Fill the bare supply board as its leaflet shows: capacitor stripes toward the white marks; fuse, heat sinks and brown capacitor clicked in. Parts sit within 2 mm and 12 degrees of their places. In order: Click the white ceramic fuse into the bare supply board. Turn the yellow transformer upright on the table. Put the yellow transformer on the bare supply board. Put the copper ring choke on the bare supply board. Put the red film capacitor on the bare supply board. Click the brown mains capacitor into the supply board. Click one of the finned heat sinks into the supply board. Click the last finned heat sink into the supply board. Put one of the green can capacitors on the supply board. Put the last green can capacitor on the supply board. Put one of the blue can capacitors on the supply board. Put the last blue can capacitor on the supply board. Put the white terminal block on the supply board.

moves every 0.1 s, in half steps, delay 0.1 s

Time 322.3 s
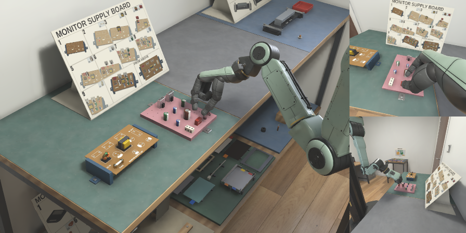C536 R535696538469589467428501570007t519538648i521575650m508553589r487548579e614677468

hold
hold
hold
R499504501
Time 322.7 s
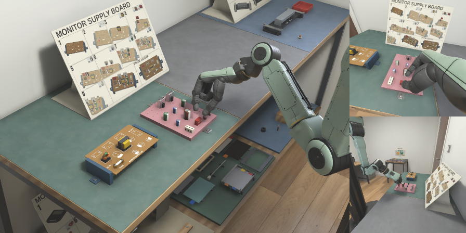C536 R535696538469589467428501570007t519538648i521575650m508553589r487548579e614677468

R499512501
R500524500
R500532500
R500528500
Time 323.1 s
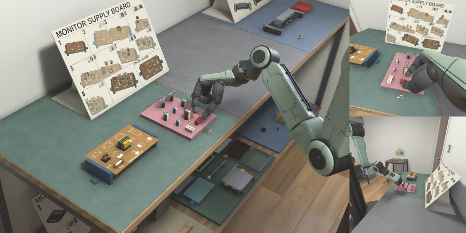C536 R535701538469589466428501570007t519538648i521575650m508553589r487548579e615678467

R500518500t500501500
R500512500t500504500i500496500
hold
R500502500t500504500
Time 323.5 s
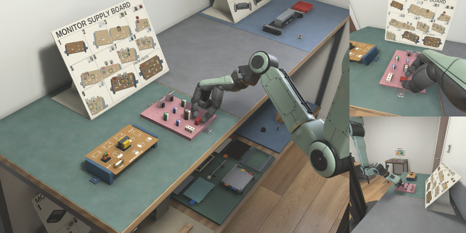C536 R535704538469589466428501570003t519541649i521572650m508553589r487548579e615678466

Rt500504500i500496500
Rt500499500i500496500
Rt500501500i500499500
Rt501506498i501495498m500500499r500500499
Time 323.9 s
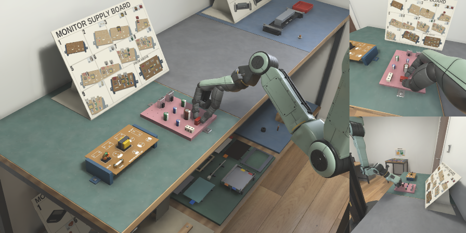C536 R535704538469589467428501570001t519541649i521570650m508553589r487548579e615678466

Rt501513496i501492497m500500496r500500496
Rt502513496i502490496
R500494500t501513496i502489496m500500496r500500496
R500484500m500500496r500500497
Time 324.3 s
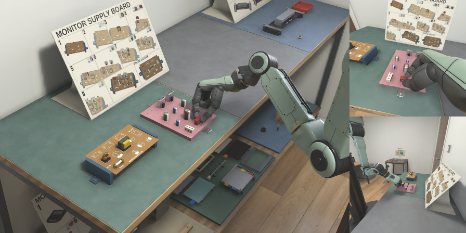C536 R535704538469589467428501570000t520544648i522570650m508553585r487549575e615678466

R499470499m500500496r500500497
R496458496m500500496r500501497
R484446490
R472440480m500500496r500501497
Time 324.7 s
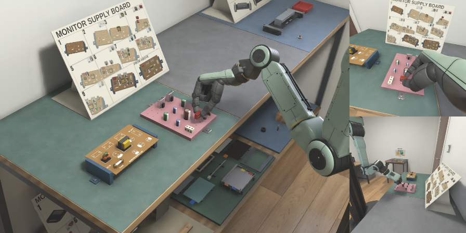C536 R533695537469589467428501570000t519544648i522570650m508553581r487549572e614677468

R453438468
R438440458m500500497r500501497
R425446451m500501497
R421456447
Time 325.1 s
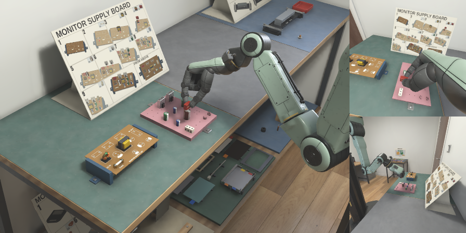C536 R521682528470589467428501570000t519544648i522570650m508553577r487550568e610677473

R419470445r500501499
R418484444
R419494442
R419498445
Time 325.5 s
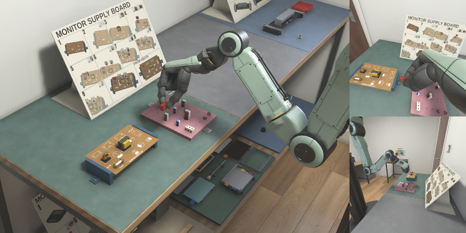C536 R503677516470589467428502570000t519544648i522570650m508554575r487551567e602676475

R419500445
R419500445
R418500444
R418500444
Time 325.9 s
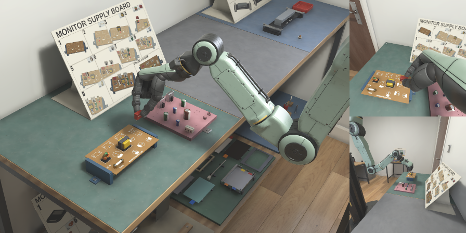C536 R487677505470589467428502570000t519544648i522570650m508554575r487551567e595675475

R419502445
R422506448
R430516454
R440528461
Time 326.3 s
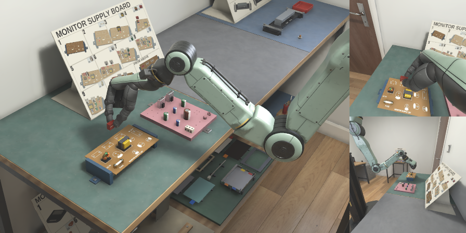C536 R469678493470589467428502570000t519544648i522570650m508554575r487551567e584672474

R459542473
R476550485
R490552496
R499546501
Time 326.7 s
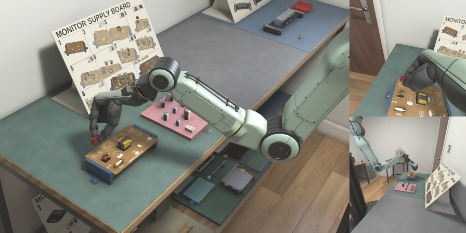C536 R461687487470589466428502569000t519544648i522570650m508554575r487551567e581671472

R501534501
R501522501t502512497
R501510501
hold
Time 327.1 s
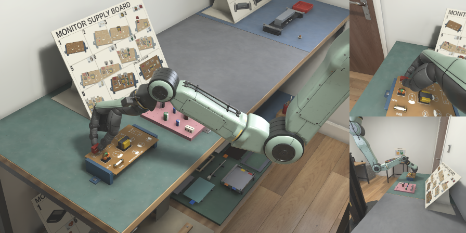C536 R461694487469589467428501570000t520544648i522570650m508554575r487551567e583672472

hold
R503500500
R504502499
R501502499500498500500
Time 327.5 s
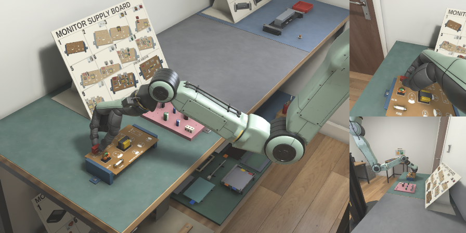C536 R462694487469589467428501570000t520544649i522570650m508554575r487551567e584672472

R500504500
R499506501
R497506503
R499504501
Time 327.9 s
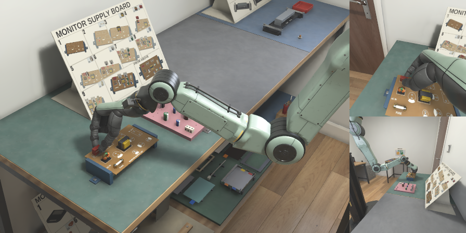C536 R461695487470589466428501569000t520544649i522570650m508554575r487551567e584672472

R500504500
hold
hold
hold
R500506500
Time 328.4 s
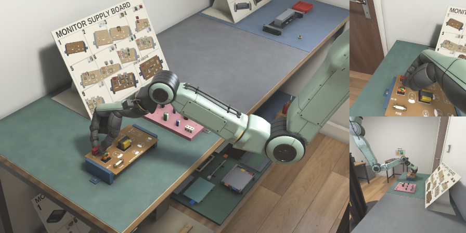C536 R461696487469589466428501569000t520544649i522570650m508554575r487551567e584672472

R500510500t502509497i501492498
Rt500503499i500497499
R501500499t500499500i500501500
hold
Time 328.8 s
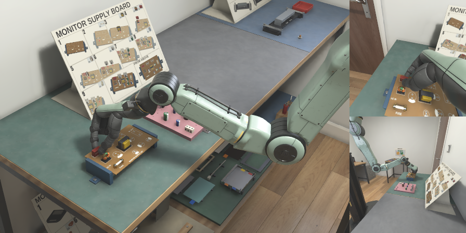C536 R461697487469589466428501569000t520543649i521571650m508554575r487551567e584672472

Rt500499500i500501500
Rt500499500
Rt500498500i500502500
hold
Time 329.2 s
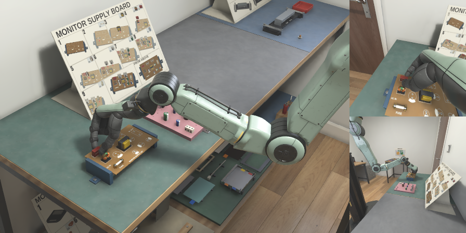C536 R461697487469589466428501569003t520541649i522572650m508554575r487551567e584672472

R500492500
R500480500t500498500m500500501r500499501
R500464500t500494500i499504500m500500502r500498505
R503454503t500491500i498508500m500498509r500499506
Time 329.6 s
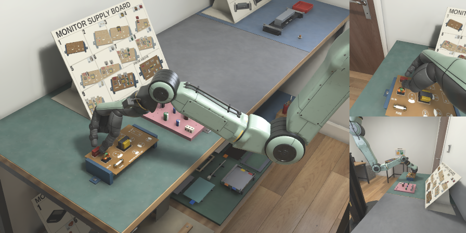C536 R462692487469589466428501569007t520539649i522574650m508554576r487550569e583672472

R511454511501500499500t500493500i499506500m500499506r500499507
R523464523504498496500m500499509r500499507
R541480538507496493500m500500506
R558492549510496493500m500500506r500499504
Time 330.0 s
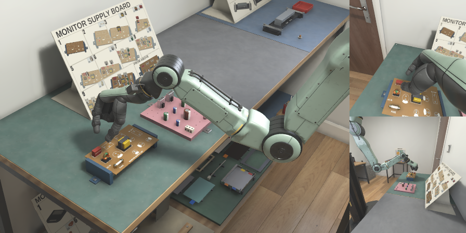C536 R467685492472591469427501568015t519532649i521580650m508552586r487549578e583672473

R570496560513494490500
R575498566513494487500
R578500569513494487500
R578500569514494489500
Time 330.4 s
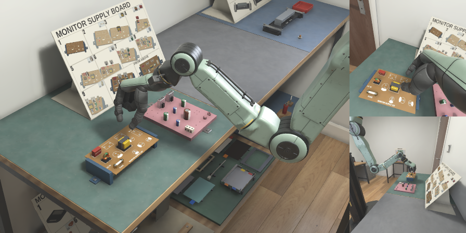C536 R483684506480595477424500565016t519532649i521580650m508552589r487548580e590674476

R580500567514494489500
R580500567514494489500
R580500570515494487500
R578502569515494487500
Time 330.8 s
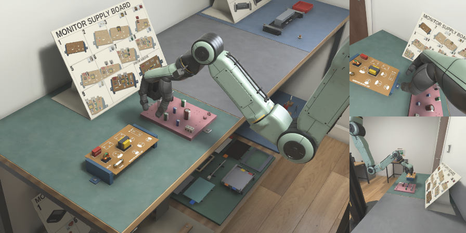C536 R501684522488598487421499562016t519532649i521580650m508552589r487548580e596675477

R578508569514496489500
R578518566514496489500
R570530560514494489500
R558538549511496491500
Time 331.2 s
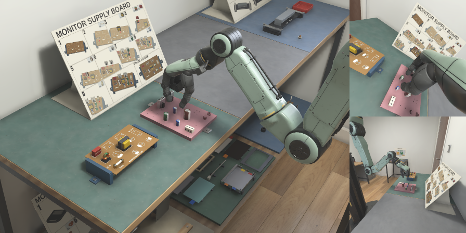C536 R516687535495600495419499559016t519532649i521580650m508552589r487548580e601676477

R540532534508498494500
R524522521507498496500
R510510510
hold
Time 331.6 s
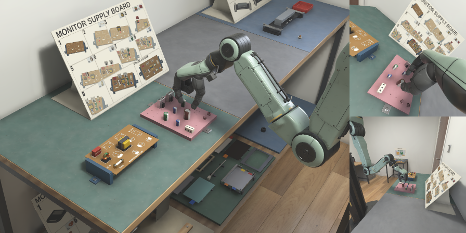C536 R524693542499600501418498557016t519532649i521580650m508552589r487548580e606677475

hold
hold
R500506500
R500514500500502500500
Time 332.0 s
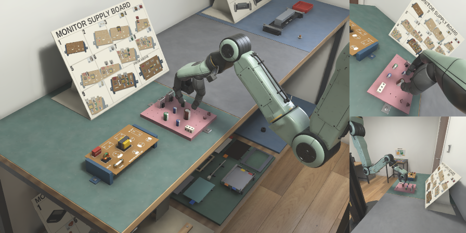C536 R524693542499600501418498557016t519532649i521580650m508552589r487548580e606677475

R501526499
R501534499
R500528500
R500518500t500502500i500499500
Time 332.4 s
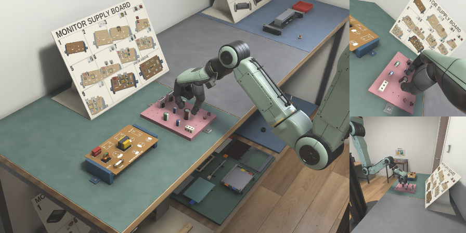C536 R524700542499600501418499558016t519532649i521580650m508552589r487548580e608677473

R500510500t500506500i500496500
R500506500
Rt500505500i500496500
Rt500505500i500496500
